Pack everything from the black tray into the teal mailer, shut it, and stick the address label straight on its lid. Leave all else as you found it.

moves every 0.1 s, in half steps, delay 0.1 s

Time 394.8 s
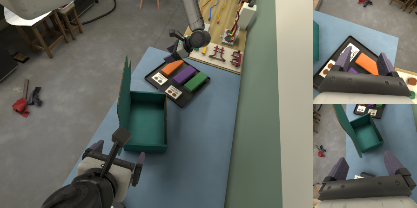C558 R487606283519569569596500473094e407545221 L526649419432571519527500596069e525562464

L507520519500540500500
L507518521500540500500
L508518518500540500500
L508518518500540500500
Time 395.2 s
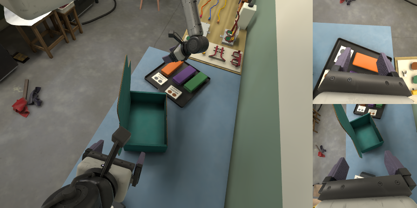C558 R487606283519569569596500473094e407545220 L527653423442571540556500583069e530565460

L510518517500540500500
L510516517500540500500
L511516515500540500500
L508516514500542500500
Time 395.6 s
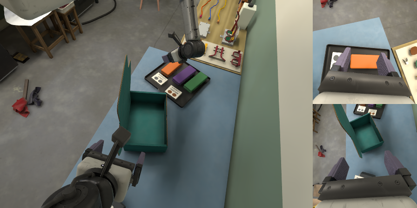C558 R487606283519569569596500473094e407545220 L529657427456571555578500563069e532567457

L510516513500542500500
L510514513500540500500
L510514513500540500500
L509512511500540500500
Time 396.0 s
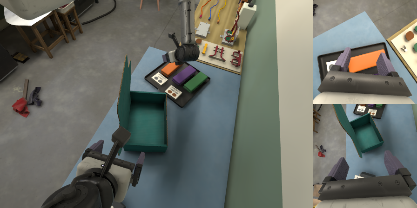C558 R487606283519569569596500473094e407545220 L531659429471571564591500541069e533568455

L510512508500540500500
L512512508499540498500
L510514508500540500500
L510512508500540500500
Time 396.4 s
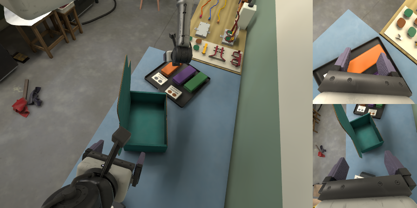C558 R487606283519569569596500473094e407545220 L533662431491571570599500513069e534569454

L511512504500540500500
L511510504500542500500
L510510502500542500500
L510510502500540500500
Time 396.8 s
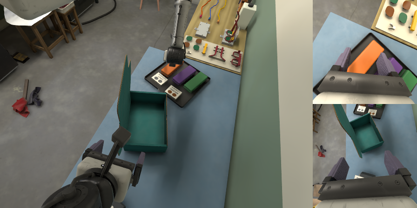C558 R487606283519569569596500474094e407545220 L535664432511571570599500484069e535569453

L512510501500540500500
L509508500500540500500
L508508498500540500500
L507508497500538500500
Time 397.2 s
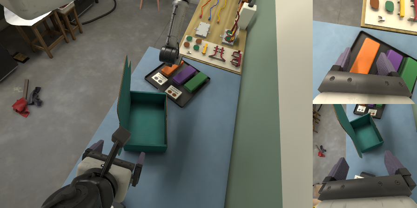C558 R487606283519569569596500473094e407545220 L538666432531571564590500457069e535570452

L508508494500536500500
L506504495500528500500
L504502498500518500500
L502502499500510500500
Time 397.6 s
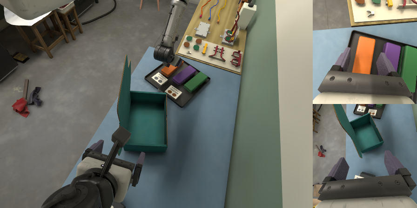C558 R487606283519569569596500473094e407545220 L539668431544571555578500437069e536570452

hold
L500500500
hold
hold
hold
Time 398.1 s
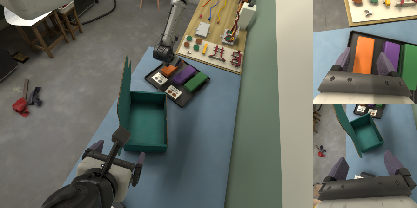C558 R487606283519569569596500473094e407545220 L539668431546571554576500435069e536570452

L501508497
L501518497
L502526499
L504528505
L504526505
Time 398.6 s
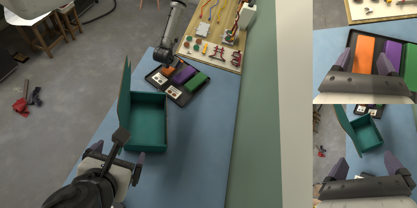C558 R487606283519570569596500473094e407545220 L539671431546571554576500435069e535571450

L503522503
L501514502
hold
hold
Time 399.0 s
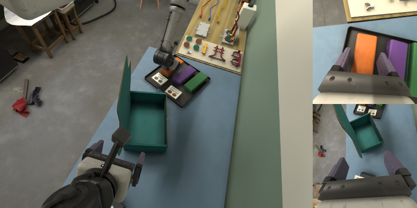C558 R487606283519569569596500473094e407545220 L540675432546571554576500435069e534574448

L500500500500500500494
hold
hold
hold
L500500500500500500494
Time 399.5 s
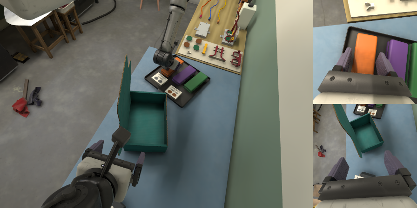C558 R487606283519569569596500473094e407545220 L540676432546571554576500435063e534574448

hold
L500500500500500500494
hold
hold
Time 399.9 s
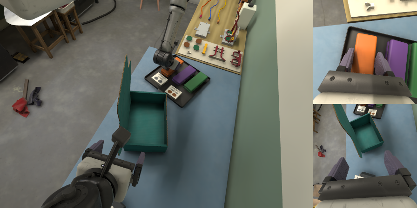C558 R487606283519569569596500473094e407545220 L540676432546571554576500435054e534574448

hold
L500500500500500500494
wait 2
L500482500
L499464498500502500500
L499446487498510501500
L494442472498520501500
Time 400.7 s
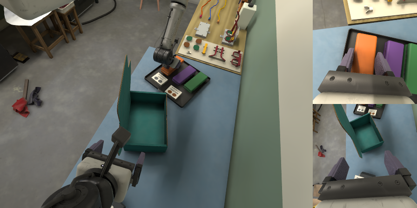C558 R487606283519569569596500473094e407545220 L540671432546571553575500434054e535572450

L489454457496530502500
L488470444496536500500
L488480440494540501500
L485482439495540503500
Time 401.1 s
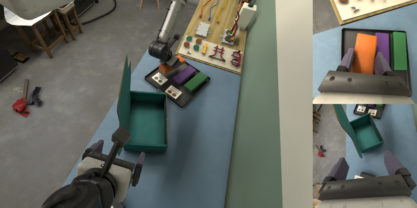C558 R487606283519569569596500473094e407545220 L538662420557573537556498417054e537568453

L484482441495540503500
L484482441495540503500
L482484442494542501500
L482484442494542501500e514504487
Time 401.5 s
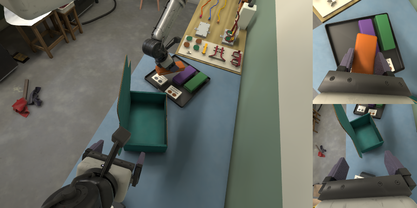C558 R487606283519569569596500473094e407545220 L535658410563575520534496406054e538569452

L481484440495540503500
L483484439495540503500
L480486443495540503500
L479486444495540503500
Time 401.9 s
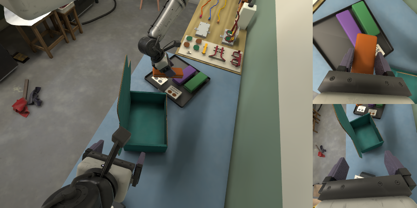C558 R487606283519569569596500473094e407545220 L531655398565576498505493400054e541569449

L478486442495540503500
L476486443494542501500
L476488443494542501500
L476488443495540503500
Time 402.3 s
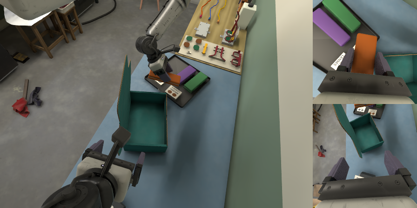C558 R487606283519569569596500473094e407545220 L526652386560576476476489403054e543570447

L476490443495540503500
L472490444495540503500
L472490444495540503500e520504476
L470492443495540503500e522506472
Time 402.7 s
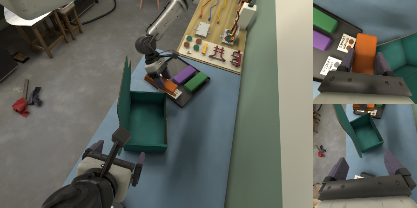C558 R487606283519569569596500473094e407545220 L521650374550576458450485414054e545571444

L472492443495540503500
L468494444495540503500
L469494446495540503500
L468496444495542503500
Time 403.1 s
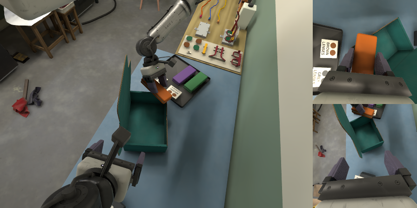C558 R487606283519569569596500473094e407545220 L514649363534575443429481433054e549572438

L468498444495542503500
L466498445495540503500
L466500445495540503500
L463500444495540503500
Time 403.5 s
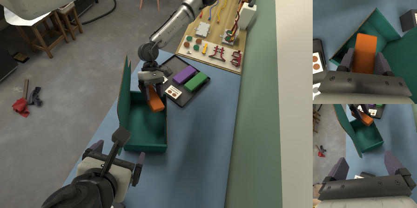C558 R487606283519569569596500473094e407545220 L507648351515573433413478457054e553574431

L463502444495540503500e523508441
L462502445495540503500
L462504447496540502500
L464504450496536502500
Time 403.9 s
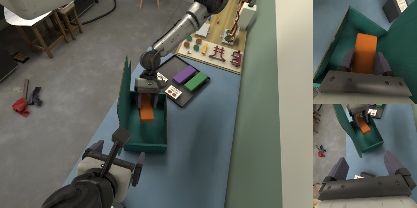C558 R487606283519569569596500473094e407545220 L500649340494570429404476484054e557576420

L472504462496528502500
L482502475498520501500
L491502489
hold
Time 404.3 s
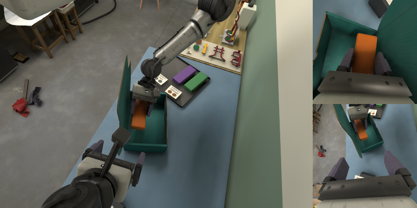C558 R487606283519569569596500473094e407545220 L495650333480569430403475503054e560577409

L498500501
hold
L500502500
L500514500
L497530499
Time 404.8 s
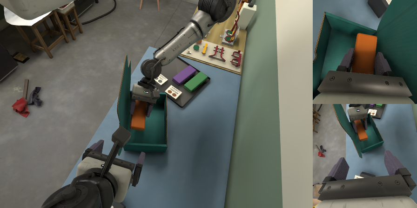C558 R487606283519569569596500473094e407545220 L495650333480569430403475503054e560577408

L497550499
L496564502
L496572502
L496570502
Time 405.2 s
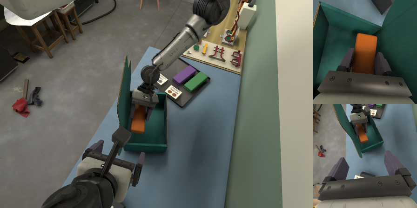C558 R487606283519570569596500474094e407545220 L494659332480568430403475503054e554581408

L498556501
L498540501
L501528502
L500522500500500500510
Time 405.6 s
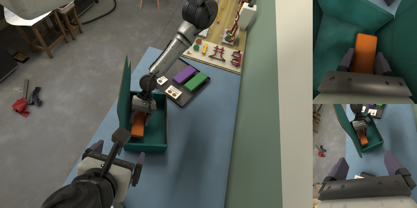C558 R487606283519569569596500474094e407545220 L493671333480569430403475503054e546585408

L500514500500500500508
hold
hold
hold
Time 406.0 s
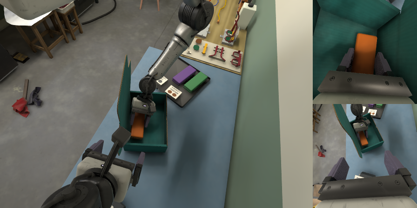C558 R487606283519569569596500474094e407545220 L493674333480568430403475503055e544587408

hold
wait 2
L504484500
L508464498
L510438498
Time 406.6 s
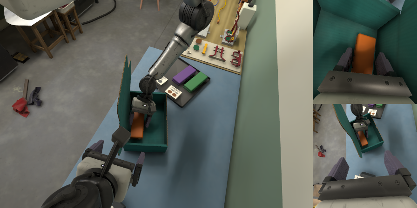C558 R486606283519569569596500473094e407545220 L493673333480568430403475503062e545586408

L507422501500502500503e561466498
L515412513500506500500e570454503
L531418523500510500500
L554446546501518497500
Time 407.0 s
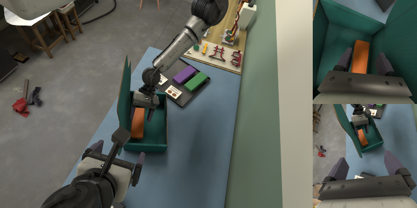C558 R486606283519569569596500473094e407545221 L496658333479569430403475504065e556579409

L573480563502526495500
L583498576502530495500
L585502580500530496500
L581506581500530496500
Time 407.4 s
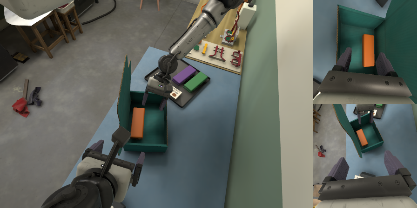C558 R487606283519569569596500473094e407545221 L509651345470570435404478519065e569566417

L581508581500530496500
L579510581497528495500
L578514583497526493500
L578518588497526493500
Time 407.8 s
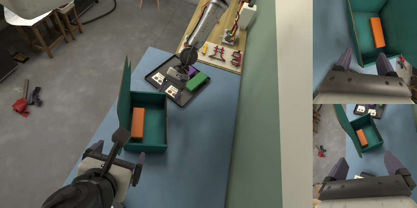C558 R487606283519569569596500473094e407545221 L526653361460571442410481539065e570557433

L581520581495526494500
L582522579492524493500e480492533
L581526575492522493500
L582530573492520493500
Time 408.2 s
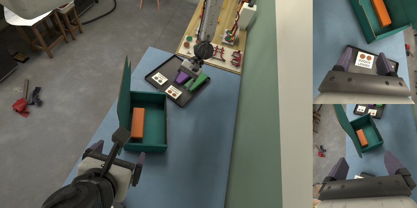C558 R487606283519569569596500473094e407545221 L542657379453571447418487555065e562554446

L581534571490520492500
L577536566490518492500
L573534559492516493500
L557528542495512494500
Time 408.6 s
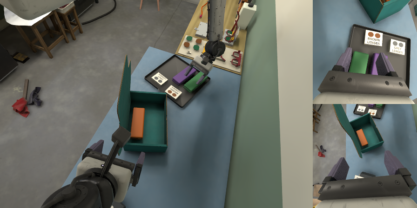C558 R487606283519569569596500473094e407545220 L559663394450570449426496567065e560557446

L539520528497508495500
L517510514
hold
hold
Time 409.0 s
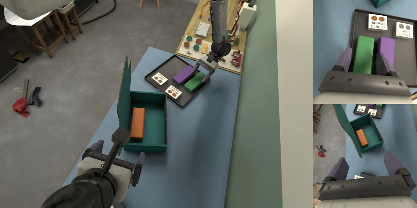C558 R487606283519570569596500473094e407545220 L568667401449571450430500572065e559562442

hold
L500504500
L500508500
L500512500
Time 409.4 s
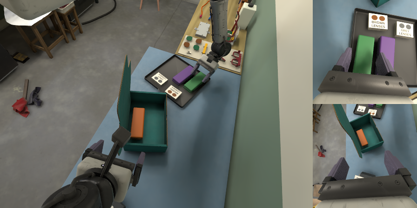C558 R487606283519569569596500473094e407545220 L568668401449571451430500572065e559562442

L500512500
L500512500
L499512498
L497512499
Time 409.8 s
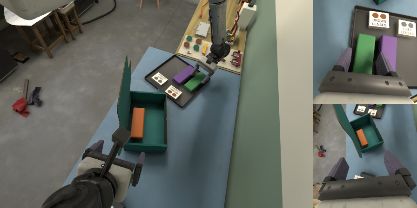C558 R487606283519569569596500474094e407545220 L568670401449571451430500572065e559564440

L497512499
L497512499
L498512496
L499512498
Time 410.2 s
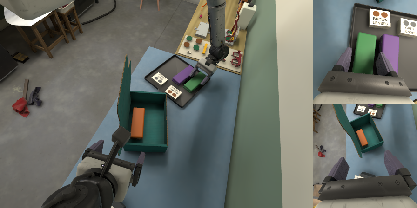C558 R487606283519569569596500474094e407545220 L567673400449571451430500571065e558566437

L499512498
hold
L499504498
hold
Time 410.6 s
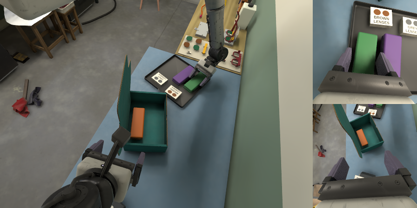C558 R487606283519569569596500473094e407545220 L567675400449571451430500571065e557569435

L500500500500500500494
hold
hold
hold
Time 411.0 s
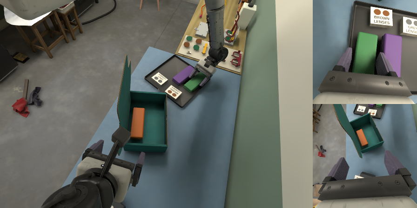C558 R487606283519569569596500473094e407545220 L567675400450571451430500571059e557569435

L500500500500500500494
hold
L500500500500500500494
hold
